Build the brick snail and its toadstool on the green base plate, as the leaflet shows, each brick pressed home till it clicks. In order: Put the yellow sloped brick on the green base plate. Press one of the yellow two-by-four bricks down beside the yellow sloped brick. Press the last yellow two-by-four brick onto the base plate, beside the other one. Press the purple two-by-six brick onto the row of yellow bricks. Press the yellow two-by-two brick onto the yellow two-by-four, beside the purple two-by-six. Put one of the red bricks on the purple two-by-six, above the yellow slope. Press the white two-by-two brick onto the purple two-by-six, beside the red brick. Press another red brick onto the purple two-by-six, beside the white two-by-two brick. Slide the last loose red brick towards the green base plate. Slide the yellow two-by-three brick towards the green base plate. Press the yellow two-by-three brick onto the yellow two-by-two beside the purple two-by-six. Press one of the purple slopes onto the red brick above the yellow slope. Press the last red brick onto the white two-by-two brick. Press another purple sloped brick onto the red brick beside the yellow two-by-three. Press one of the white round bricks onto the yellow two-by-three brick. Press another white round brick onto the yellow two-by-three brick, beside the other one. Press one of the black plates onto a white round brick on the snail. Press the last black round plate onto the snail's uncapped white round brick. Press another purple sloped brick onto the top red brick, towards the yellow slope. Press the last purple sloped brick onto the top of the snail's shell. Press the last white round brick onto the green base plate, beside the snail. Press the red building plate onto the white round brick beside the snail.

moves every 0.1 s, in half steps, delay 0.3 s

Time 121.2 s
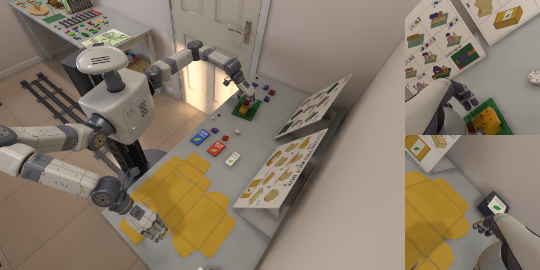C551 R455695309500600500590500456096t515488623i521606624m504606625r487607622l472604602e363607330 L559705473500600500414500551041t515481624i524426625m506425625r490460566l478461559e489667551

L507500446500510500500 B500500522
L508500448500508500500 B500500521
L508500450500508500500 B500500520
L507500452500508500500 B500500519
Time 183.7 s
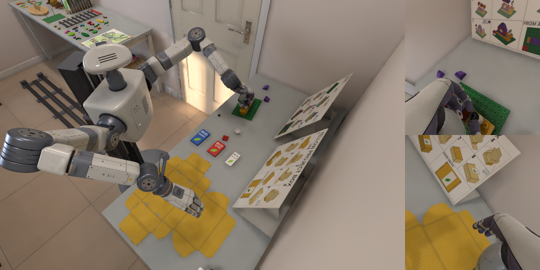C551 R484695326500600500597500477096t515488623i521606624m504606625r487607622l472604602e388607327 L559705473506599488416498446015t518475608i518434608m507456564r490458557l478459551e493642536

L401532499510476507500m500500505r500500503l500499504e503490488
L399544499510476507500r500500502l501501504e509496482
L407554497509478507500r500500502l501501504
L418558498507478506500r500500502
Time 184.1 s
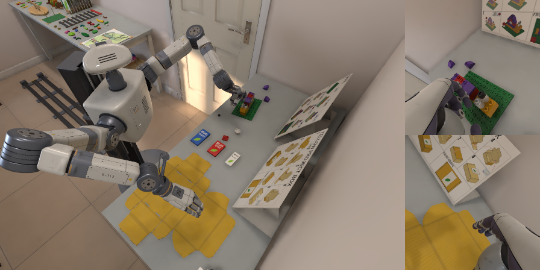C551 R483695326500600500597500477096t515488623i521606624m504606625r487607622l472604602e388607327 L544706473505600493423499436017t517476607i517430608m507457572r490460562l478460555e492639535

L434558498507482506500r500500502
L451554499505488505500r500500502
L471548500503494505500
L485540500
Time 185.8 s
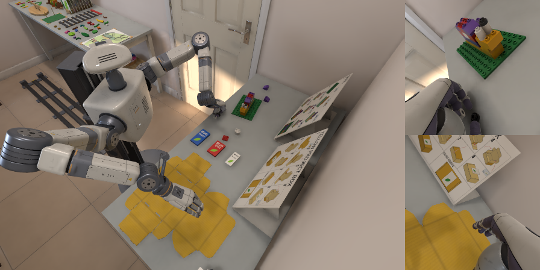C551 R484695326500600500597500477096t515488623i521606624m504606625r487607622l472604602e388606327 L523728473500600500436500423009t518471607i518436608m507457574r490460566l479461559e498645527

Lt500498498i501504498m500500498r500500498l500499498
Lt500499500i500499500m500500501r500500501l500499500
Lt500496501i500504501r500500501l500500501
Lt500496501
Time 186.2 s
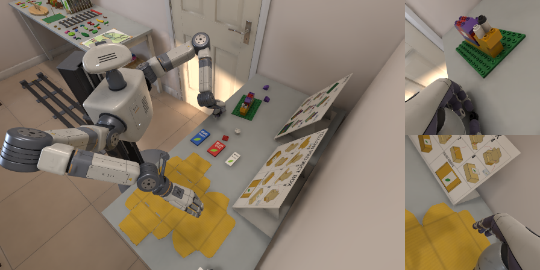C551 R484695326500600500597500477096t515488623i521606624m504606625r487607622l472604602e388606327 L523728473500600500436500423006t518469605i519440607m507457573r490460565l479461559e498645527

Lt500496500i500505500
Lt500500499i500501499
Lt500498497i501504497m500500498r500500498l500500498
Lt501496497i501505497m500500497r500500497l501500497
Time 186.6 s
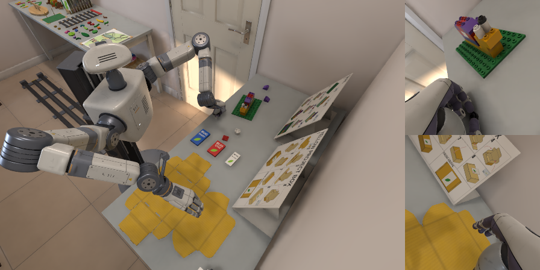C551 R483695326500600500597500477096t515488623i521606624m504606625r487607622l472604602e388606327 L523728473500600500436500423003t518467607i518441609m507457575r490460566l479461560e498645527

L502498501i501504498m500500497r500500497
L510480501500502500500i501505498m500500497r500500497l501499497
L522460502t500495498m500500497r500500497
L543444504498502499500m500500497r500500497l500500498
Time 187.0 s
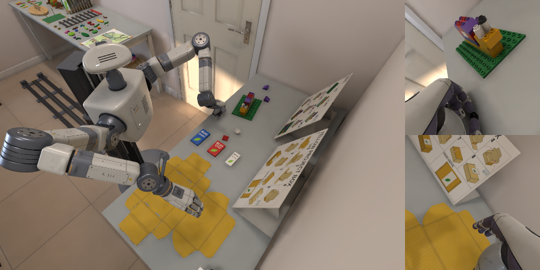C551 R484695326500600500597500477096t515488623i521606624m504606625r487607622l472604602e388606327 L523727473500600500436500423003t518467606i518441608m507457572r490460563l479461557e498645527

L561436505m500500497r500500497l500500498
L575434506498504499500
L579436506500504500500m500500497r500499497l500499498e489474501
L579440507500504500500
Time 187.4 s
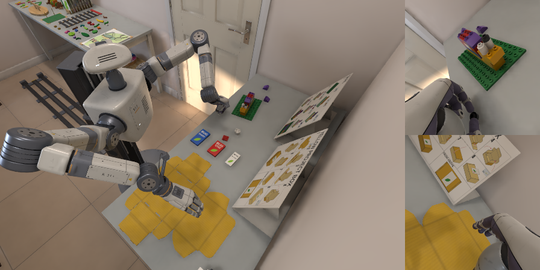C551 R483695326500600500597500477096t515488623i521606624m504606625r487607622l472604602e388606327 L531718473500600499435499424003t518467607i518441608m507457568r490460560l479460555e496642530

L573448506500504500500m500500497l500499498
L567458506498504499500
L557470505498504499500m500499498r499499499
L541488503
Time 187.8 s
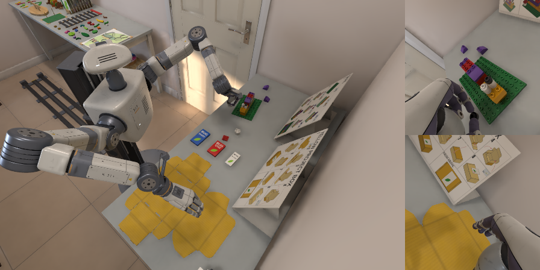C551 R483695326500600500597500477096t515488623i521606624m504606625r487607622l472604602e388607327 L546706475499600499433499426003t518467607i518441608m507456565r490459557l479459552e495638529

L527504501
L513510499r500499499l500499499
L504510499
hold
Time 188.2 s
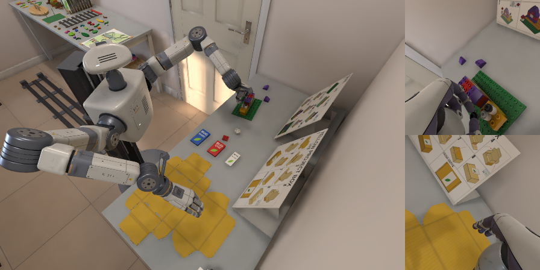C551 R484695326500600500597500477096t515488623i521606624m504606625r487607622l472604602e388607327 L555702475499600498432498427004t518467607i518441608m507456563r490458557l478459552e496638528

hold
hold
L502508499
L505514495502502501500
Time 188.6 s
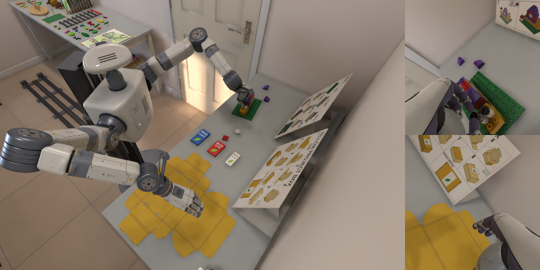C551 R484695326500600500597500477096t515488623i521606624m504606625r487607622l472604602e388607327 L556703475500600498432498427004t518467607i518441608m507455563r490458556l478458551e496639527

L504516495e505500489
L502510499
L502506501
hold
hold
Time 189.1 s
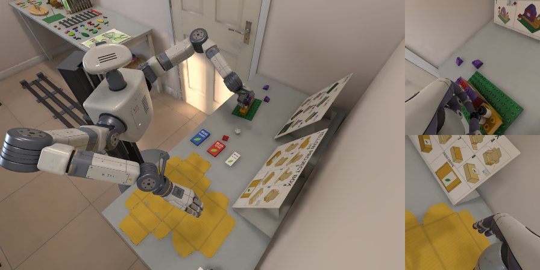C551 R484695326500600500597500477096t515488623i521606624m504606625r487607622l472604602e388606327 L557706475499600499431499428004t518467607i519441608m507455563r490458556l478458551e497639526

L499502502
hold
L501502502
L501504502
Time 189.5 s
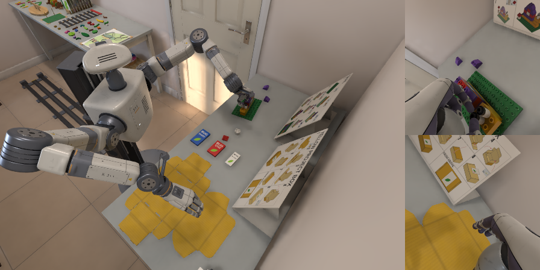C551 R483695326500600500597500477096t515488623i521606624m504606625r487607622l472604602e388606327 L557706475499600499431499428004t518467607i519441608m507455563r490458556l478458551e497639526

L500506500499500502500
L498506499
hold
hold
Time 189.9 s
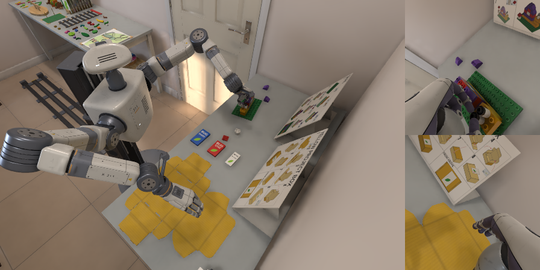C551 R483695326500600500597500477096t515488623i521606624m504606625r487607622l472604602e388606327 L557706475499600499431499428004t518467607i519441608m507455563r490458556l478458551e497640526

hold
L498508499
L498514499
hold
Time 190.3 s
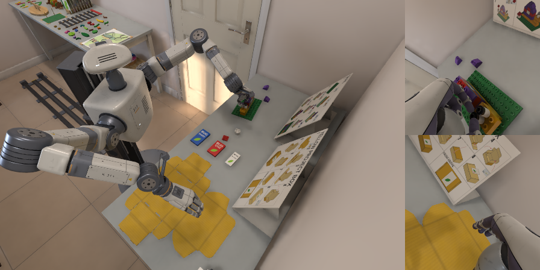C551 R483695326500600500597500477096t515488623i521606624m504606625r487607622l472604602e388606327 L557707475499600499431498428004t518467607i519441608m507455563r490458556l478458551e497640526

hold
L500510500
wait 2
L500504500t500498499i500503499
L502500501t500499500i500501500
L502498501t500502500i500498500
Lt500505501i500495500
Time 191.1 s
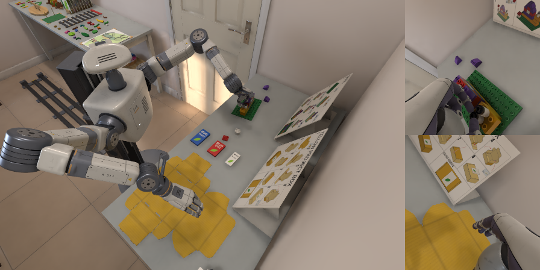C551 R483695326500600500597500477096t515488623i521606624m504606625r487607622l472604602e388606327 L557707475499600499431498428004t518467606i518441608m507455563r490458556l478458551e497640526

L500490500t500507501i499492500m500501503r500501502l500501501
L500480500t500504500i499494500m500500506r500503503l501503503
L500466500t500501499m500501507r500501506l500502504
L500460500m500500506r500501504l500500505
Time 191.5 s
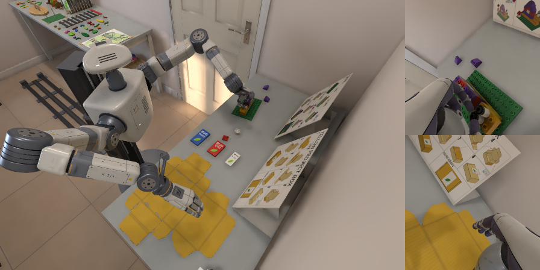C551 R484695326500600500597500477096t515488623i521606624m504606625r487607622l472604602e388606327 L557706475498600499431498428010t517472607i518437608m507456564r490458556l478458551e497640526

L500470500m500500505r500500503l501501505
L500486500r500500502l501501504
Lr500500502
Lm499500501r500500502
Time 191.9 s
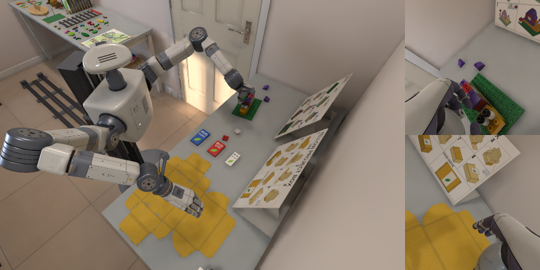C551 R483695326500600500597500477096t515488623i521606624m504606625r487607622l472604602e388606327 L557700475499600499431498428013t518473606i517433608m507456572r490460562l478460557e496637527

Lr500500502l500500501
Lt500501501i500499502m500500501
Lt500506509i499491511m500499511
Lt500520517i500478517m499487534
Lt499531515i505467513m499457547r500500501
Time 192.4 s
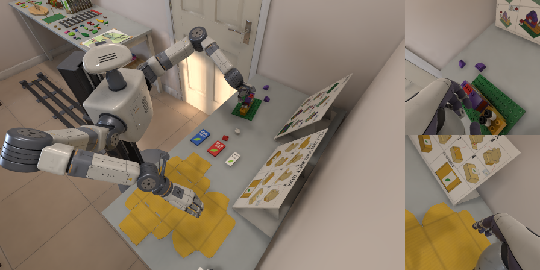C551 R484695326500600500597500477096t515488623i521606624m504606625r487607622l472604602e388606327 L557699475499600499431498428013t518473607i517433608m506456574r490460565l479461559e496637527

Lt500530507i504474505m501443537
Lt499520500i505485499m501452516
Lt498509499i503495499m501475502
Lt498504499
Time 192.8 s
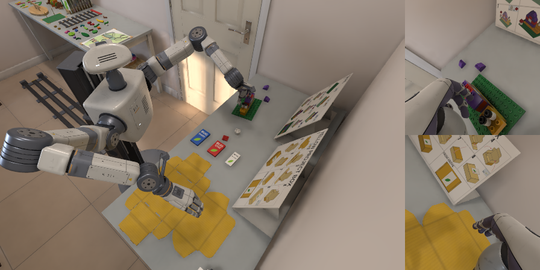C551 R484695326500600500597500477096t515488623i521606624m504606625r487607622l472604602e388606327 L557699475498600499431498428078t517502624i520399625m505419623r490460566l479461560e496637527

Lm500497500
hold
hold
hold
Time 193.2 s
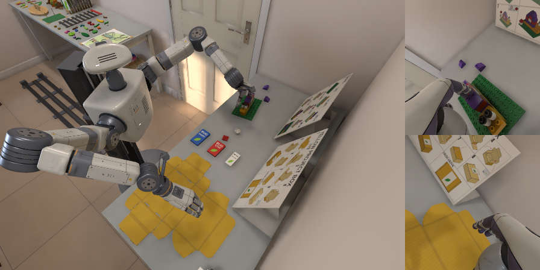C551 R484695326500600500597500477096t515488623i521606624m504606625r487607622l472604602e388606327 L557699475498600499431498428096t515512623i523394624m506394625r490460566l479461560e496637527

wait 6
L511484513499498498500t500482502i500515501m500512500
L523472529497496497500e488488513
L543472555495494495500t500484501i501513500m500511500
L558486574496492493500t500488500i501511500m500511500
L569498588494490492500t500494500i500512500m500512500
L570508590494490492500t500492500i500510500m500512500e494520529
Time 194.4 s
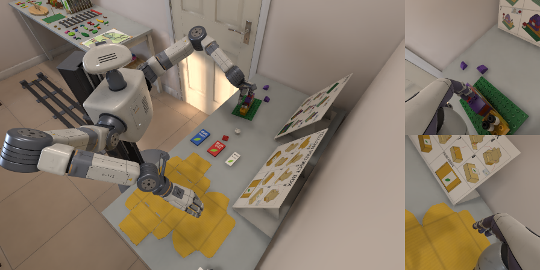C551 R484695326500600500597500477096t515488623i521606624m504606625r487607622l472604602e388607327 L560696479500600497432498426075t515497625i523409625m506405626r490460566l479461560e494636529

L568512590494492490500i500505500m500505500e495520524
L569516588494492490500t500497500i500502500m500505500e497522520
L569520588494490490500t500501500m500501500e503528513
L571524588494490490500t500496499i500503499m500504499r500500499l500500499e507528506
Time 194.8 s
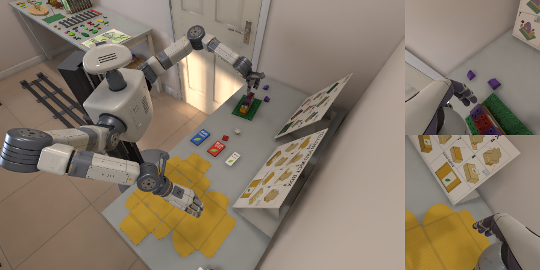C551 R484695326500600500597500477096t515488623i521606624m504606625r487607622l472604602e388606327 L574696496505600493437498422052t515487625i524421625m506418626r490460566l479461560e493640535

L569530588494490490500t500501500i500501500m500501500r500499500l501500500e511530499
L568534585497490489500t500496500i500502500m500503500
L561538577497492489500t500501500i500499500m500501500r500500501
L559544572496492491500i500499500
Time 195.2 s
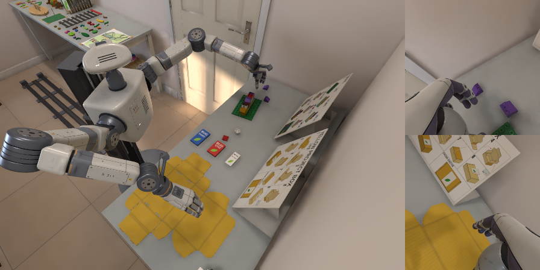C551 R484695326500600500597500477096t515488623i521606624m504606625r487607622l472604602e388606327 L590701516513599489443498418046t515484624i524424625m506422625r490460565l479461559e494646537

L548548559496494493500t500501500
L536550543497496495500
L521546522499498496500
L510540509
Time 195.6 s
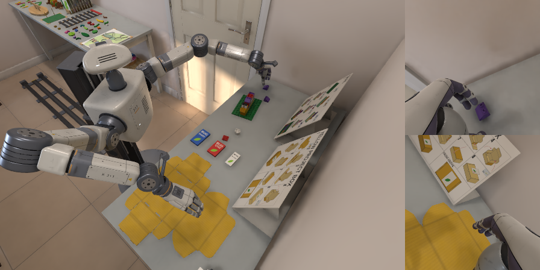C551 R484695326500600500597500477096t515488623i521606624m504606625r487607622l472604602e388607327 L600708530518598488447499415046t515484624i524423625m506423625r490460566l479461560e497654534

L503524503
hold
hold
L499500498
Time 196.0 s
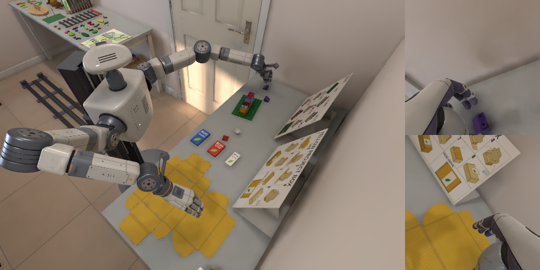C551 R484695326500600500597500477096t515488623i521606624m504606625r487607622l472604602e388607327 L604717534521597487448500415046t515484624i524423625m506423625r490460566l479461560e499660532

hold
hold
L500520500t500495500i500505500m500505500
L500538500500498500500e502512494
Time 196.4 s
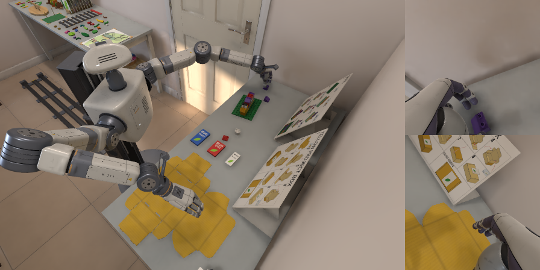C551 R484695326500600500597500477096t515488623i521606624m504606625r487607622l472604602e388607327 L604717534521597487448500415046t515484624i524423625m506423625r490460566l479461560e499660532

L500538500t500495500i500505500m500505500e504510493
L500522500t500496500i500504500m500505500
Lt500496500i500504500m500505500
Lt500496500i500504500m500505500
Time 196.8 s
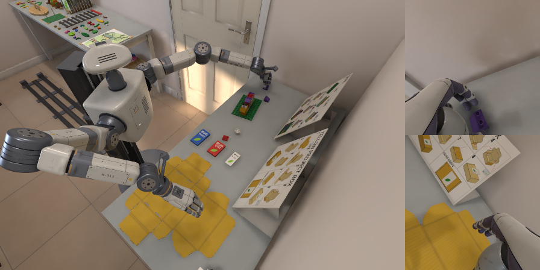C551 R483695326500600500597500477096t515488623i521606624m504606625r487607622l472604602e388607327 L604722534521597488449500414038t515480624i524427625m506427625r490460566l479461560e500661531

Lt500496500i500504500m500505500
L500502500t499500500i500505500m501500500
Lt500494499i500502500m500503499
L499498498500502500500t501481495i499507498m500508497r500500498l500500498
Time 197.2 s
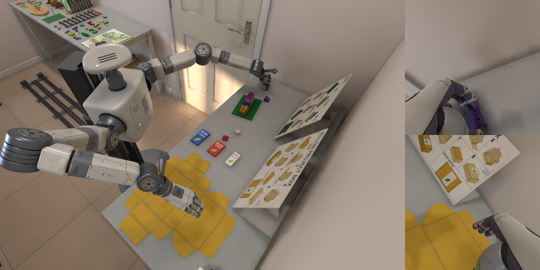C551 R483695326500600500597500477096t515488623i521606624m504606625r487607622l472604602e388606327 L604723534521597488449500414029t516477625i524432625m506433626r490460566l479461560e500662531

L496476493500508500500t503468489i498512495m499514494r500500497l500500497
L489450487500516500500t503466487i498516494m499516493r500500497
L476434475500532500500i498517495m499517493r500500497l501500497
L461434460500548500500r500500497
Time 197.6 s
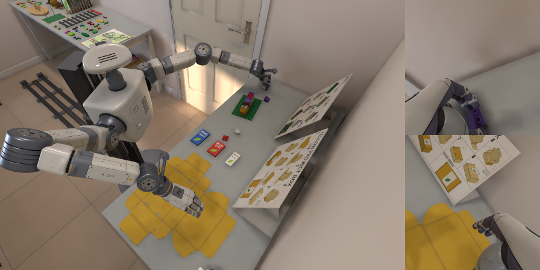C551 R484695326500600500597500477096t515488623i521606624m504606625r487607622l472604602e388606327 L604722533521597487447500415026t515474624i524433625m506433625r490460564l479461558e499661532

L456442450500560500500r500500497l501499498
L454452448498562499500r500500497l500500498e455478558
L456462448498562499500
L454466448498564501500t504467487r500499497l500500498
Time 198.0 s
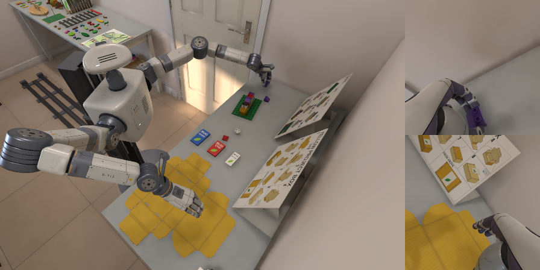C551 R483695326500600500597500477096t515488623i521606624m504606625r487607622l472604602e388607327 L598711527517597483428501430025t515474624i524433625m506433625r490460561l480461555e491654544

L455470446499564502500
L455472446500564500500
L457478446498562499500i497517494r499499499l500499499
L456480448498562501500
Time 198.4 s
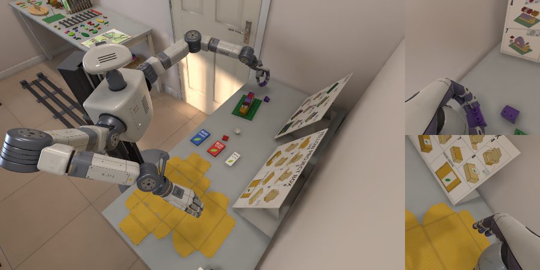C551 R484695326500600500597500477096t515488623i521606624m504606625r487607622l472604602e388607327 L589703516508597477405500468025t515474624i524433625m506433625r491460558l479461553e484653552

L458484449499560502500
L460486451500556500500r500499499l500499499e502504501
L464492457498550499500e502502499
L470496465498542499500
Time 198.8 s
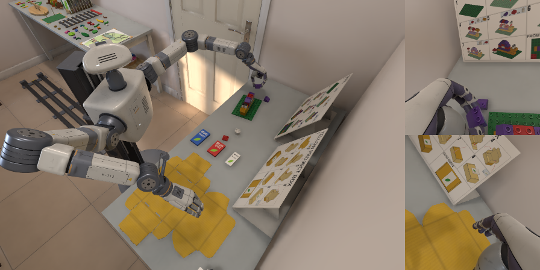C551 R484695326500600500597500477096t515488623i521606624m504606625r487607622l472604602e388607327 L579698506497597475401500511025t516474624i523433625m506434625r490459557l479460552e481655555

L480506476500530500500
L488514484500518500500
L494516492499508502500
L497512497
